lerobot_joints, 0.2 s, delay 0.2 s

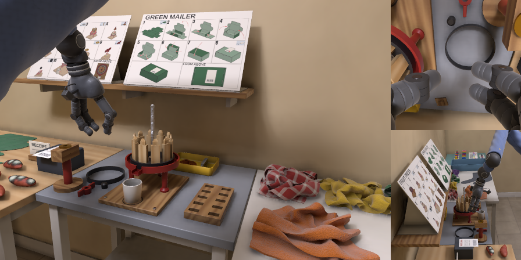R joints 134 10 -104 118 -67 18 94, 610 129 195, 30 4 -95, -26 96 -5, 35, tips 0 -30 177, 15 28 178, -15 28 178. Torso joints 453. Base. Camera 141 -580 395, 79 56 -24, 59 -81 3
{"j1.pos": 134.4, "j2.pos": 9.9, "j3.pos": -104.3, "j4.pos": 118.0, "j5.pos": -67.2, "j6.pos": 18.4, "j7.pos": 93.6, "grip.pos": 23, "thumb_x.pos": 0.0, "thumb_y.pos": -29.8, "thumb_z.pos": 176.6, "index_x.pos": 15.2, "index_y.pos": 28.0, "index_z.pos": 177.9, "middle_x.pos": -15.2, "middle_y.pos": 27.9, "middle_z.pos": 178.4, "t1.pos": 452.8, "forward.pos": 0.0, "left.pos": 0.0, "turn_left.pos": 0.0}

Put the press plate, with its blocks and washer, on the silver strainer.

{"j1.pos": 132.3, "j2.pos": 4.6, "j3.pos": -101.4, "j4.pos": 112.3, "j5.pos": -65.9, "j6.pos": 33.0, "j7.pos": 87.5, "grip.pos": 35, "thumb_x.pos": 0.0, "thumb_y.pos": -39.2, "thumb_z.pos": 176.6, "index_x.pos": 15.2, "index_y.pos": 36.7, "index_z.pos": 177.9, "middle_x.pos": -15.2, "middle_y.pos": 36.2, "middle_z.pos": 178.4, "t1.pos": 454.0, "forward.pos": 0.0, "left.pos": 0.0, "turn_left.pos": 0.0}
